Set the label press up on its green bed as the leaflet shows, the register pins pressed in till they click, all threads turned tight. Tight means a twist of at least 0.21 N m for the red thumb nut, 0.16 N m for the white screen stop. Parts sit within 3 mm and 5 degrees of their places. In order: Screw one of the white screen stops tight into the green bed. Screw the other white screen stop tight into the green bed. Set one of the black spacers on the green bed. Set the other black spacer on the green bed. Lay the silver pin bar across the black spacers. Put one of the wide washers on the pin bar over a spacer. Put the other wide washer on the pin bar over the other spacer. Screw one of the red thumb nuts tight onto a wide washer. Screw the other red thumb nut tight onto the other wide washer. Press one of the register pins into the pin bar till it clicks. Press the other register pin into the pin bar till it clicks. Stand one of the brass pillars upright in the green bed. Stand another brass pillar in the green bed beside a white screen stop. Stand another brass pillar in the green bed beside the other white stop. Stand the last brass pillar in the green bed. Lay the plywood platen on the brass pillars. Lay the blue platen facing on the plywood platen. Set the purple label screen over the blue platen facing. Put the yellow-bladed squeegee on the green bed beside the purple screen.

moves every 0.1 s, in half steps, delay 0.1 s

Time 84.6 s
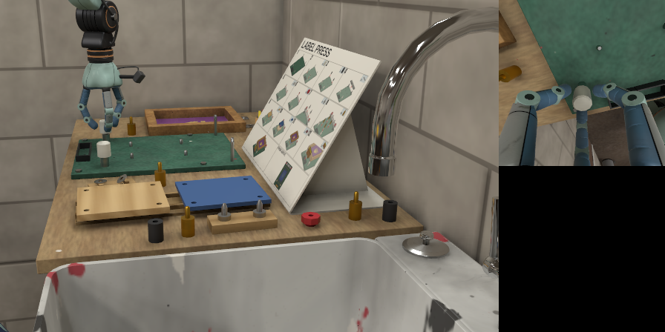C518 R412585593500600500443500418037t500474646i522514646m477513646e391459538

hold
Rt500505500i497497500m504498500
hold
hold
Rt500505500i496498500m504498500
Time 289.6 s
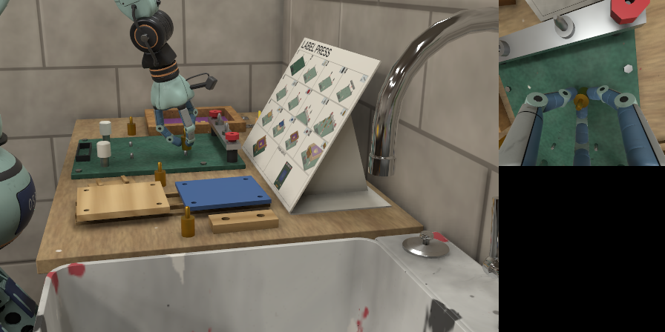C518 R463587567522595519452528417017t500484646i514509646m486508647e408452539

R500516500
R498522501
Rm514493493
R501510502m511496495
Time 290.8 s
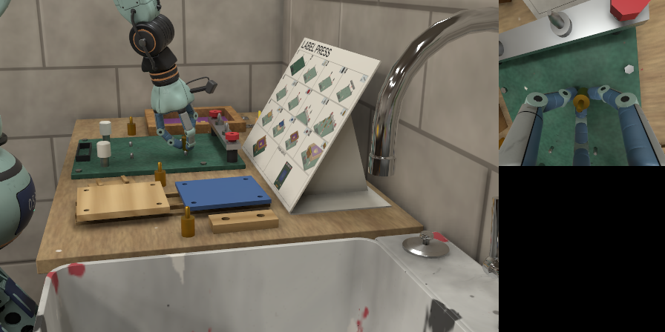C518 R463589567523595519452528417016t500484646i515509646m487506646e409453539

hold
hold
R498500501499502496500
R496500506497506492500i485490491m511498495
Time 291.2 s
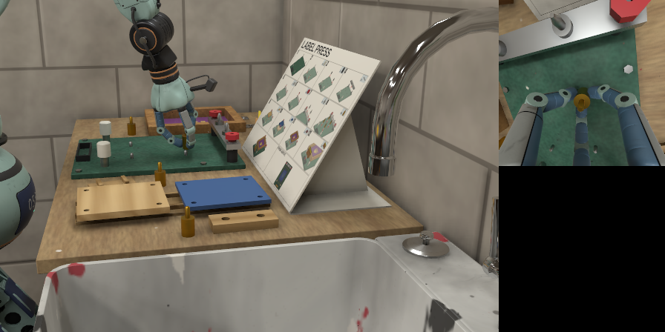C518 R463588567523595519452528417016t500484646i516509647m488506646e409453539

R496502506
R499506503
R500508500497500499500
R502510499
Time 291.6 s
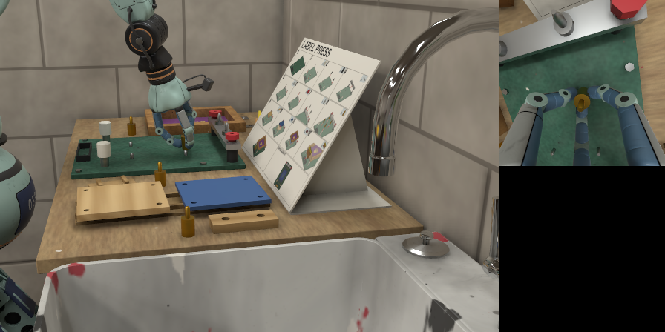C518 R463589567526595517451529418016t500484646i516509647m488506646e409453540

R500514500500500500500
R500518500
R500518500m509500497
hold
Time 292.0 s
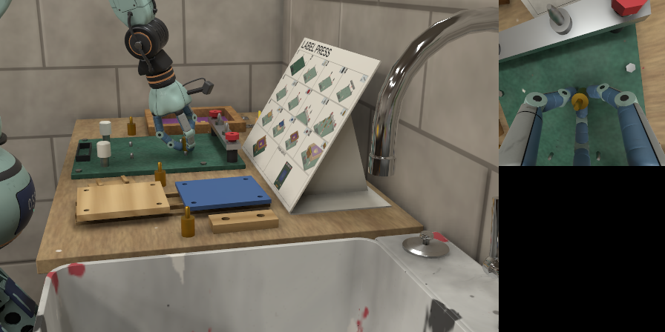C518 R463591567527595517451528418015t500483646i517505646m490506644e411454541

hold
Rt501511495i483495492m507499498
hold
R500500500
R500494500500500500500
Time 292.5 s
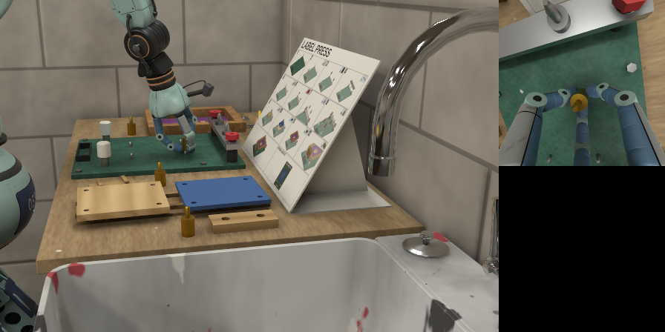C518 R463592567527595517451528418016t500483646i517505645m489507645e411454541

R500492500t501511495i483495492m508497497
R500492500
R500494500t501509496i485491492m511495495
hold
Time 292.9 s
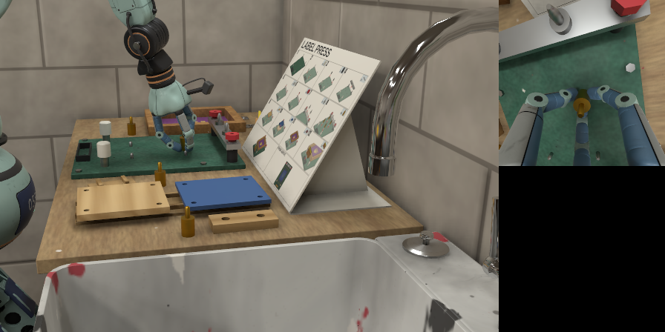C518 R463590567527595517451529418016t500485645i515509646m487507647e410453540

hold
hold
R502498499497502499500
R504498501497504497500
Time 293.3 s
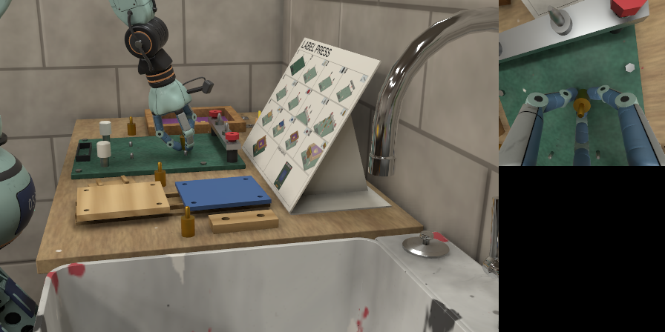C518 R463590567527595517451529418016t500485646i515509646m487507647e409453540

R504502501
R503504501497502499500
R501506502t501509497m511497495
R498510501t501509497
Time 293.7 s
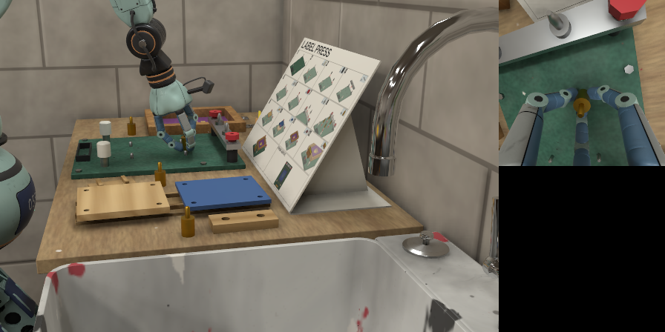C518 R464590567529594516450529418016t500485646i515509646m487507647e410454541

R500516500t501509496
R500522500
R500518500
hold
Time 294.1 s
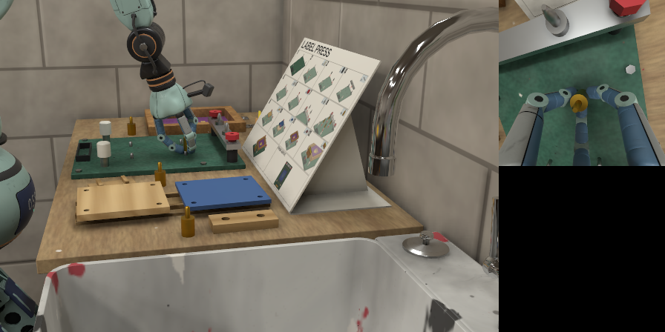C518 R464593567529595515450528418016t500483647i516507645m488506646e412455542

Ri493497497m509495495
hold
Rt500501500i495499498m509497496
R503494503500496500500t500498501i497500499m507499497
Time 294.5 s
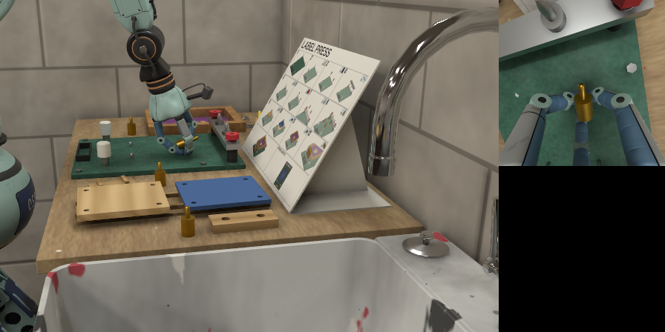C518 R463594567529595514450528418002t500492643i509503643m490504644e413455542

R503484503498492501500t500497501i498501500m505500498
R504478501497492503500t500497501i500501500m504499498
R500476500495492504500t500497501i501501501m502499499
R492482501493490505500i502501501m501499500
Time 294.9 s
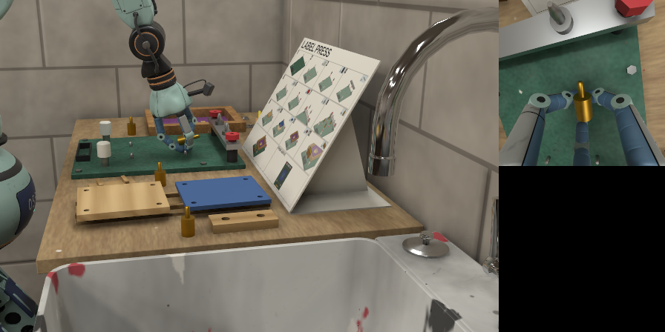C518 R463590567526595515453526415004t500489644i508505643m492505644e410453541

R479488501496488506500t500500501m500500501
R471492502498488505500t500500501
R467498503498490505500
R467500503498492505500t500501500
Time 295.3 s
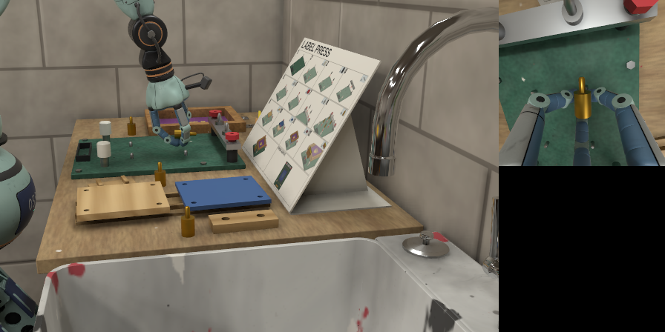C518 R458588568522597514460522411006t500488645i510506644m492505644e406452540

R465500502498492505500
R465502502498490505500
R467504503498490505500
R473508503498490505500
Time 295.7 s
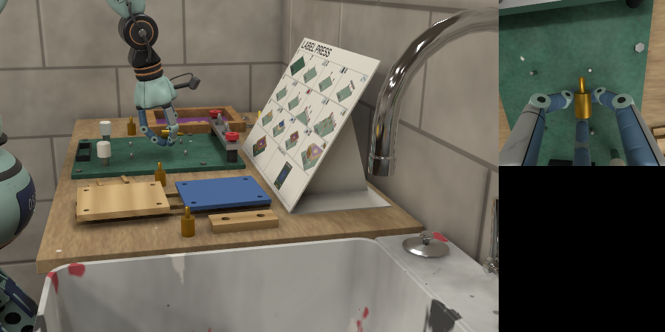C518 R451589568517598513465518408006t500488645i510506644m492505644e404451540

R482514502498488505500
R489518500498490505500i500499500
R496518499499492504500
R500512500499494503500
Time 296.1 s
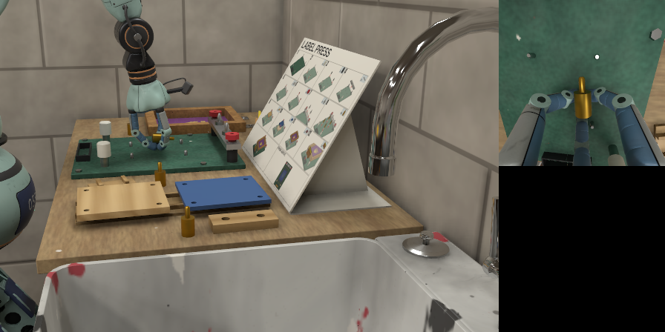C518 R447592568513598512472516405006t500488645i510506644m492505644e407452542

Rt500499500i499500500
Rm499500500
Ri500500501m499500501
hold
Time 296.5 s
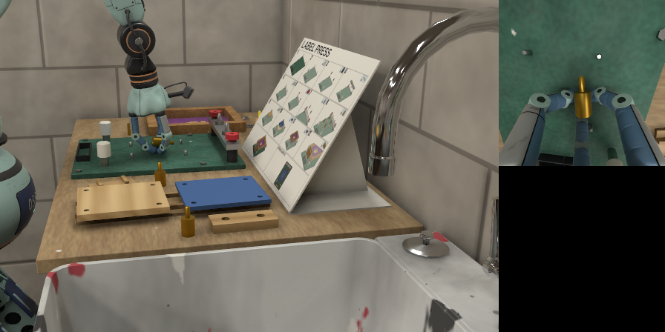C518 R447593568512599512474515405006t500487645i510507645m492505644e408453542

Rt500498500i503501500m497502501
Rt500493501i507503501m492505501
Rt500490501i509505501m489507501
Rt500491501i508504501m490506501
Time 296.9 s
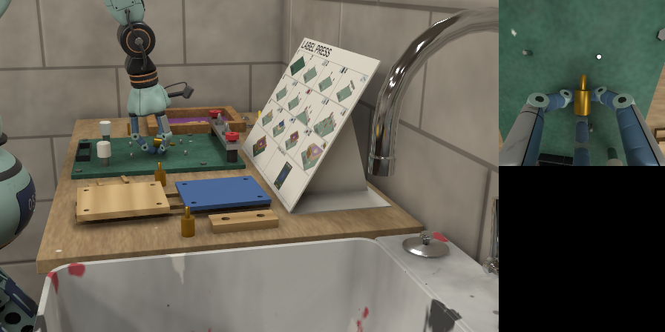C518 R447593568512599512474515405017t500483646i515509646m488507646e407453542

Rt500493500i506503500
Rt500497500i503501500m496502501
Rt500499500i501500500
Rt500501500m497502501
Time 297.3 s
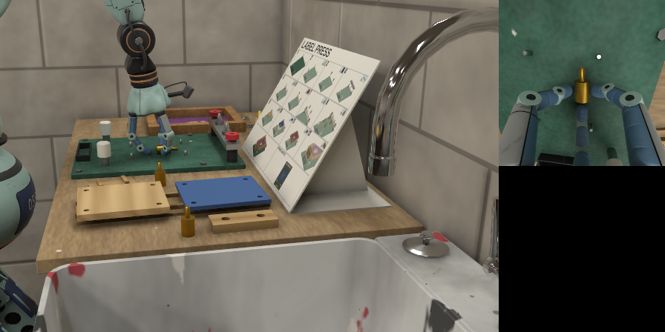C518 R447593568512599512474515405032t500475647i521512647m481511646e407452542

hold
Rm497502501
Rm497502501
Rm497502501
R498498501t500495500i504502500m492505501
R501484502499500503500m491505501
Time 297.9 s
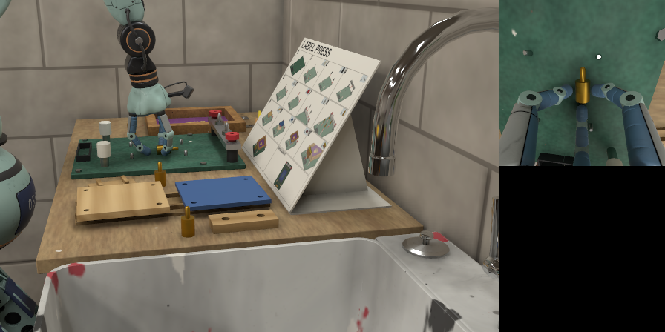C518 R447593568512599512474515405034t500475646i522512647m479513646e407452542

R501472502496496506500t500496500m492505501
R503470501491476505500m499500500
R507476502487454507500m502499500
R512486504487428507500
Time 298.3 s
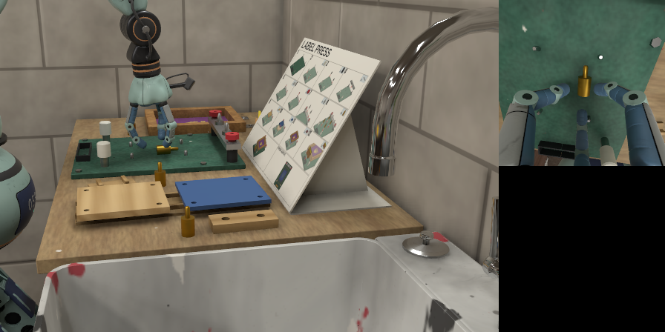C518 R447587568508599509486510402044t500471647i525514647m472516647e404451541

R513494506488410508500
R513498506491400512500
R515500505494402513500
R515500505496404512500
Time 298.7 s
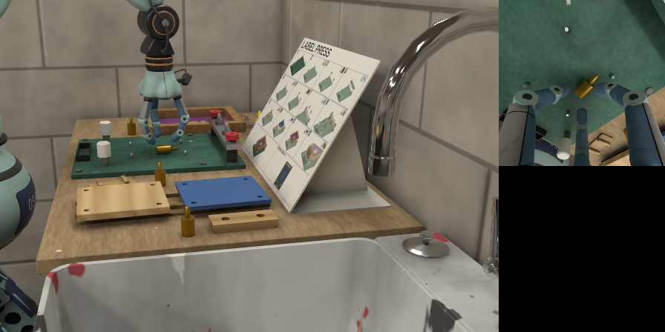C518 R450586569497600502550504414042t500471647i525514647m474515647e407452543

R513500506500412511500
R508500504501434510500
R505500502501456508500
R503500501499478504500
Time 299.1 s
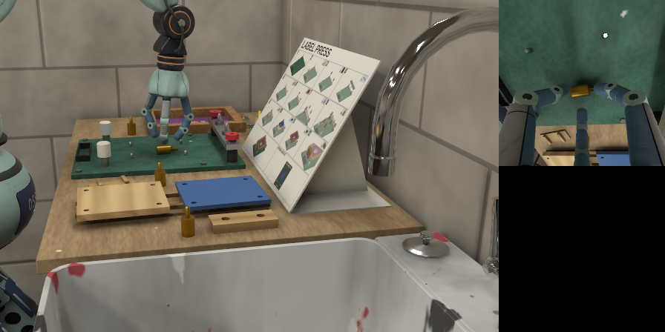C518 R452586570488599497590509458042t500471647i525514647m474515647e412456545

hold
hold
R500514500
R500528500502500499500
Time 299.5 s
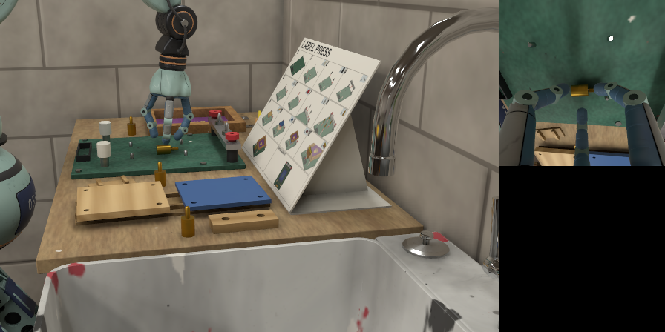C518 R452587570488599496592510461042t500471647i525514647m474515647e413456546

R500534500
R500530500
R500518500
hold
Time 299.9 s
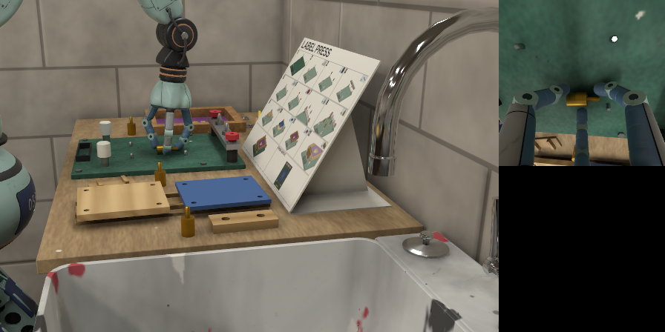C518 R452593571488599497592510461042t500471647i525514646m474515647e416459548

hold
Rt500506500i495498500m506496499
Rt500502500i499500500m503498499
Rt500505498i494497498m507496497
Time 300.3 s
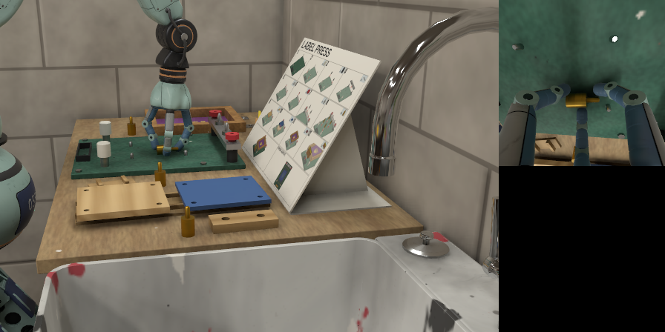C518 R452593571488599497592510461036t500474647i522513646m477513647e416459548

Rt500508497i489494496m512493495
Rt500511496i486492494m514492494
Ri489494496
Rt500507498m510493496
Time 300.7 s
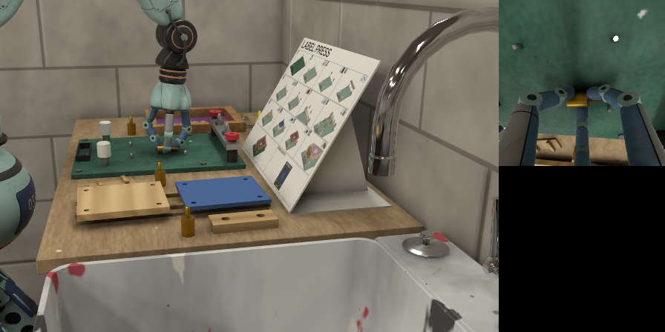C518 R452593571488599497592510461021t500480644i515507643m483510644e416459548

Rt500506498i494500499
Rm511492495
hold
Rm511491494
R500498500i494501498
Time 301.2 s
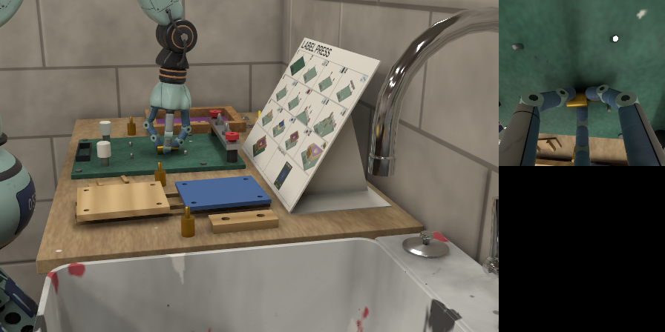C518 R452593571488599497592510461020t500481644i514507644m483510645e416459548

R499484498502498499500
R499468498508492499500
R499468496521482495500
R499476496533472491500
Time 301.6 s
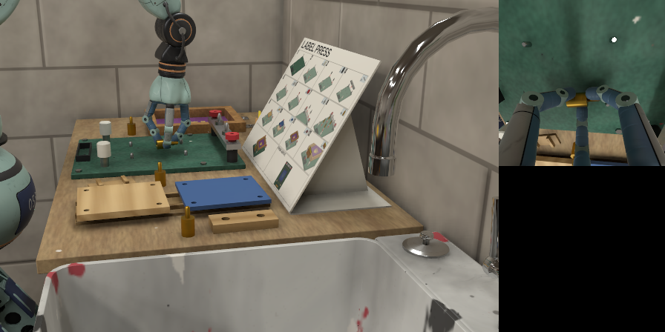C518 R452589570489599502593511466020t500481645i514507644m483510645e414457546

R499484496539464484500i493502498m510490494
R499492496540464482500
R498498494538464480500
R498500494537466479500
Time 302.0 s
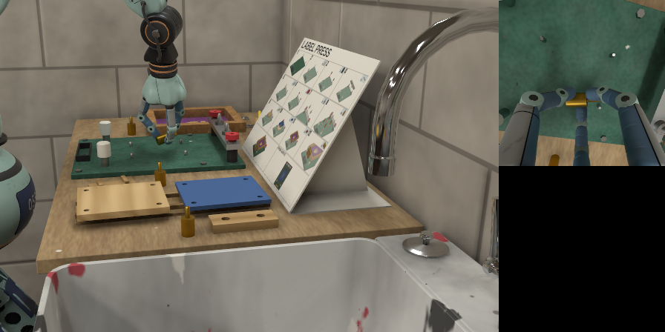C518 R452586570497596528600506493020t500481645i513507644m482509645e409453538

R499500496538466474500
R499500496538464470500
R499500496537466468500i495502499
R501500496538468463500
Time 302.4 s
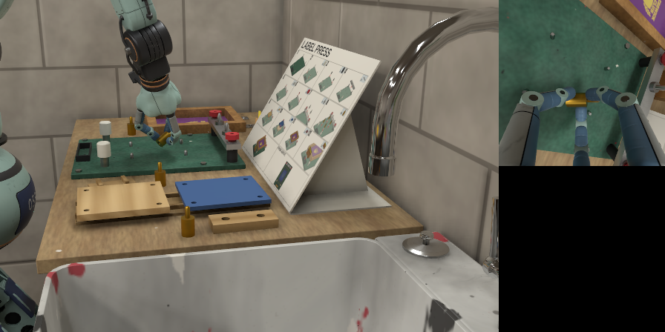C518 R451585570505582557596481519020t500481645i513508644m482509645e413454532

R501502496537470461500
R501502496536472458500
R499506496534476458500
R499508496531478462500t499506498i496503499
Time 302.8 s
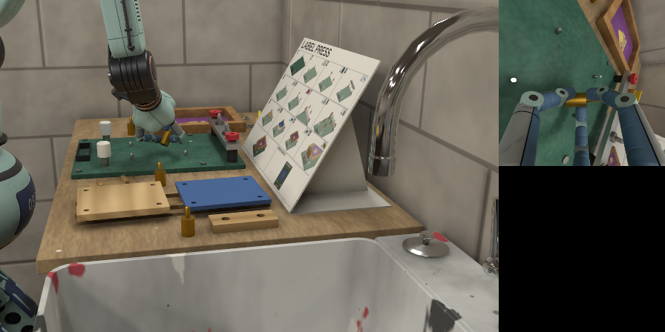C518 R452586570513561578580447528020t500481645i513508644m482509645e425462525

R499510498523484469500
R499516498514492478500
R500518500507496489500
R498520501
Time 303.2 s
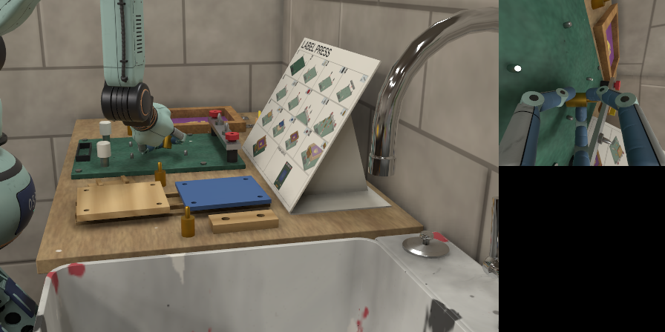C518 R452588570516549586568431526021t500481645i513508644m482509645e434471520

R498514501
Rt499505497i497503499m512492493
hold
hold
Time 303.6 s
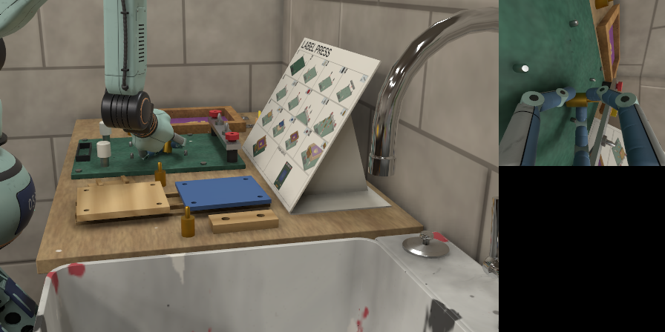C518 R452590570516548586567431526021t500481645i513508644m482509645e436473520

Rt499505498i497502499m511492494
Rt500502500i499501500m505496498
Rt500499500i501500500m499500500
Rt500497500i502502500m498501500
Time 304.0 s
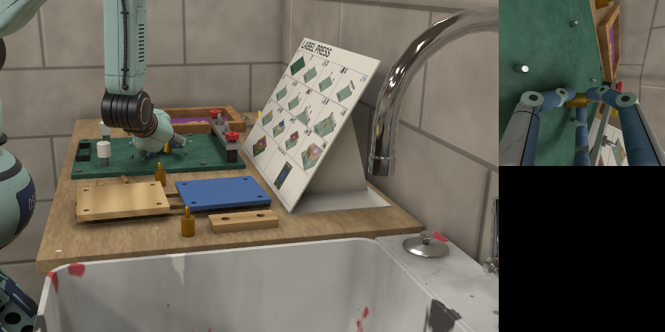C518 R452590570516548586568431526021t500480645i514508644m482510645e436473520

Rt500497500i503502500m497501500
hold
hold
Rt500499500i503502501
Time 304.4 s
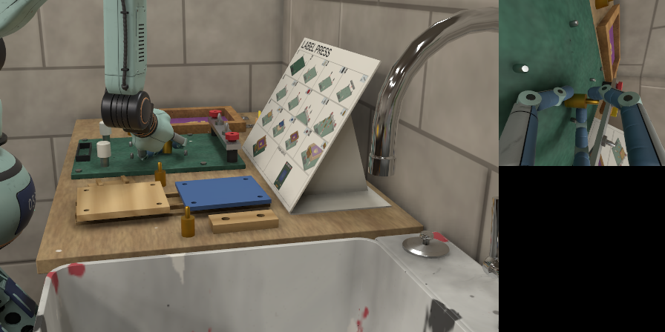C518 R452590570516549586568431527028t500478645i517509644m479511645e436473520

Rt500498500i504503501m499501500
Rt500497501i505503502m499502501
Rm498502501
Rt500498501i503502501
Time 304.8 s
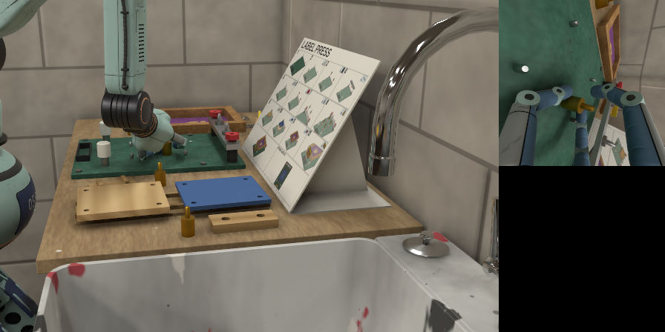C518 R452590570516549586568431527034t500475645i521512646m478513646e436473520

Rt500498502i502501501
Rt500497501
R499496492496500501500t500497501
R498486482491500503500
R496478478483502506500t500498501
R496476478474502509500t500500501
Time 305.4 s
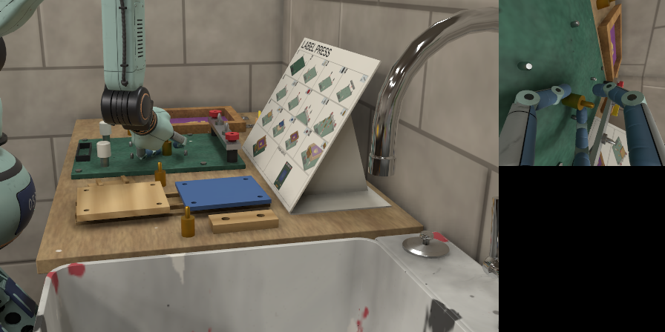C518 R451589568515551584568433529037t500473646i523513647m477513646e433470520

R498478488462504513500t500501500
R501480502452504515500
R503482509446506517500
R505484513446508515500
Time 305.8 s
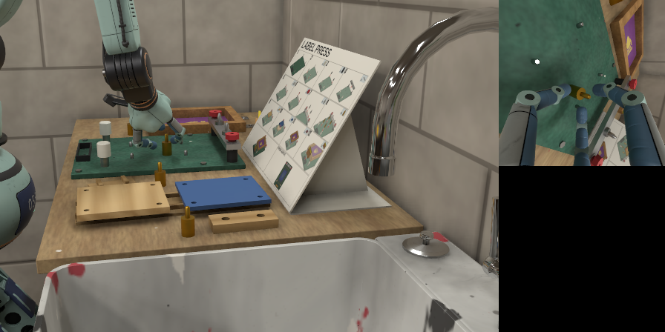C518 R451584565510577563576452545037t500473647i523513647m477513646e412453529

R507486513450508513500
R506488511455508511500
R506488511459506510500
R504490511459506510500
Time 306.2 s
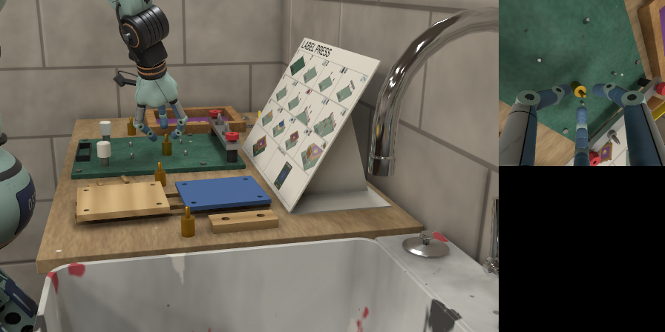C518 R451582566506593535581475553037t500473647i523513647m477513646e404449534

R504492511459508510500
R505494509462508507500
R503496503473506503500
R502498499486504503500
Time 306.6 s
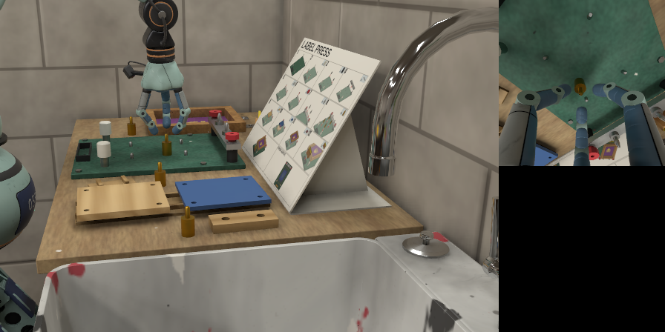C518 R452580568500600504585497553037t500473647i523513647m477513646e403450540

R502498499494502502500
R500500500
hold
hold
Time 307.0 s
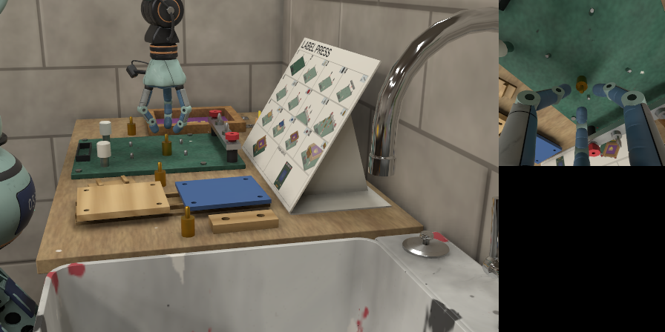C518 R452580568500600500585500552037t500473647i523513647m477513646e404451541

hold
R500514500
R500528500
R500536500
R498536501
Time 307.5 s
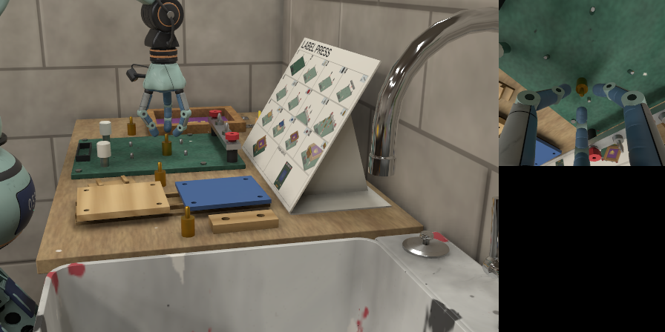C518 R452583568500600500585500552037t500473647i523513647m477513646e406452542

R498534501
R500526500
R500516500
R500504500
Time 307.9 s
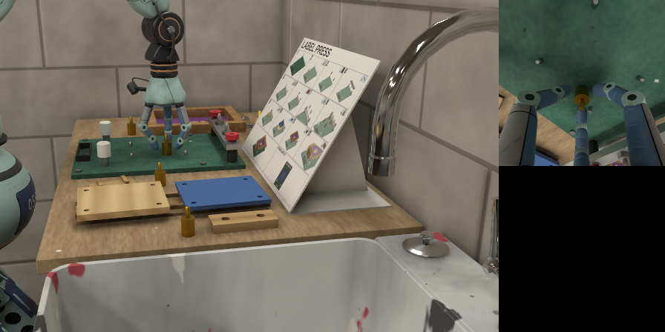C518 R452591568499600500585500552037t500473647i523513647m477513646e411455545

hold
hold
Rt500505500i496497500m504498500
hold
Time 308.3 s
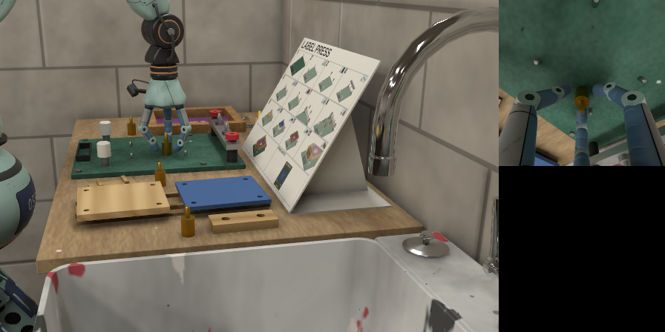C518 R452591568500600500585500552037t500473647i523513647m477513646e411455545

Rt500505500i496497500
Rt500505500i495498500m504498500
Rt500505500i495498500m504498500
Rt500505500i495498500
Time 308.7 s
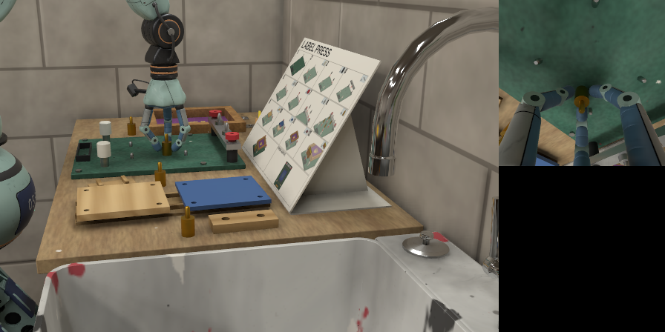C518 R452591568500600500585500552024t500481647i517510647m482510646e411455545

Rt500505500i495497500m504498500
Rt500501500i495497500m504498500
Ri500500499m501499500
Rt500505497i494496496m505497497
Rt500510496i489493494m509494495
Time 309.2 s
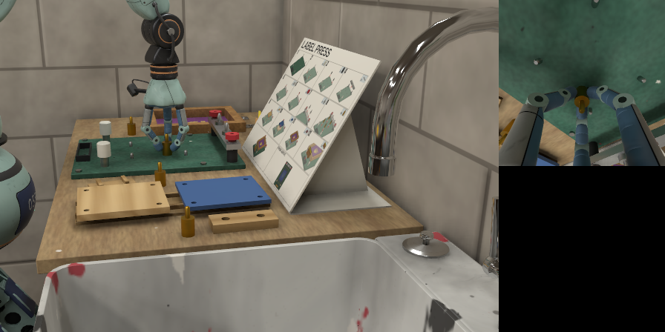C518 R452591568500600500585500552020t500483647i515509647m484509647e411455545

Rt500511495i487492493m511494494
R500498500t500508497i490494495m509495496
R504484501
R512470498
